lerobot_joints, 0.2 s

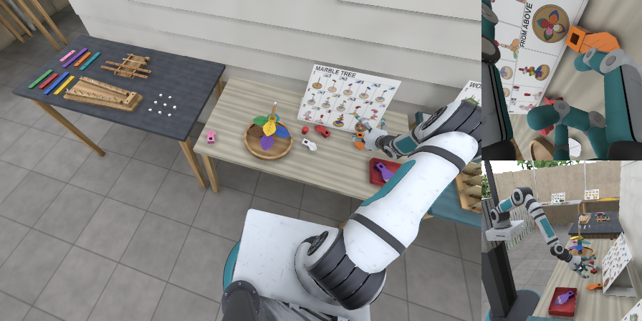R joints 31 60 89 -73 -29 -98, 727 -270 827, 72 10 -68, -61 57 -56, 93, tips 0 -107 139, 35 -11 147, -12 -17 93, -22 29 147, -97 -32 140. Torso joints 721. Camera 7 199 1649, 47 11 -88, 23 -97 0
{"j1.pos": 31.3, "j2.pos": 60.4, "j3.pos": 88.9, "j4.pos": -72.9, "j5.pos": -28.7, "j6.pos": -98.2, "grip.pos": 59, "thumb_x.pos": 0.0, "thumb_y.pos": -106.6, "thumb_z.pos": 138.6, "index_x.pos": 34.9, "index_y.pos": -11.4, "index_z.pos": 146.8, "middle_x.pos": -12.0, "middle_y.pos": -16.8, "middle_z.pos": 92.8, "ring_x.pos": -21.9, "ring_y.pos": 29.4, "ring_z.pos": 146.8, "little_x.pos": -97.5, "little_y.pos": -31.5, "little_z.pos": 140.2, "t1.pos": 721.1}

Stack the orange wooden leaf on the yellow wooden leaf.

{"j1.pos": 32.6, "j2.pos": 67.8, "j3.pos": 80.4, "j4.pos": -70.0, "j5.pos": -31.8, "j6.pos": -103.3, "grip.pos": 59, "thumb_x.pos": 0.0, "thumb_y.pos": -106.3, "thumb_z.pos": 138.8, "index_x.pos": 35.8, "index_y.pos": -11.9, "index_z.pos": 146.7, "middle_x.pos": -11.9, "middle_y.pos": -16.8, "middle_z.pos": 92.8, "ring_x.pos": -22.5, "ring_y.pos": 30.5, "ring_z.pos": 146.7, "little_x.pos": -97.4, "little_y.pos": -31.5, "little_z.pos": 140.3, "t1.pos": 721.1}
